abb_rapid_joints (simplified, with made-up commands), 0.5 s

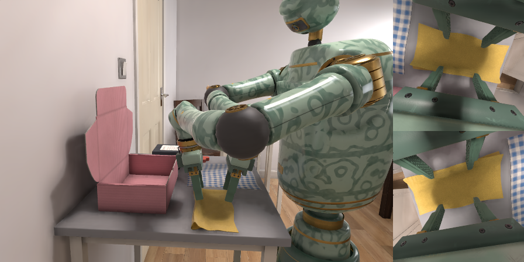R joints 86 -13 -101 97 99 -107 146, 332 134 51, 21 1 -98, 1 -100 0, 69. L joints 80 35 -85 106 121 -113 -72, 415 136 54, -21 0 -98, -1 100 1, 70. Torso joints 286. Base. Camera 397 860 369, 4 -98 -20, -100 -5 2
T_ROB_R: MoveAbsJ [86.4,-13.1,-100.9,96.8,98.8,-106.9,146.2], v10, fine, tool0;
T_ROB_R: g_MoveTo 69.4;
T_ROB_L: MoveAbsJ [79.9,35.0,-85.3,106.1,120.9,-112.7,-72.0], v10, fine, tool0;
T_ROB_L: g_MoveTo 70.0;
Set_torso [286.5];
Set_base [0.0,0.0,0.0];

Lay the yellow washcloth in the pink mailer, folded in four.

T_ROB_R: MoveAbsJ [82.4,-13.1,-103.0,93.4,93.7,-104.1,142.4], v80, fine, tool0;
T_ROB_L: MoveAbsJ [75.8,33.9,-85.5,104.4,115.7,-110.2,-73.4], v80, fine, tool0;
Set_base [0.1,-0.1,0.0];
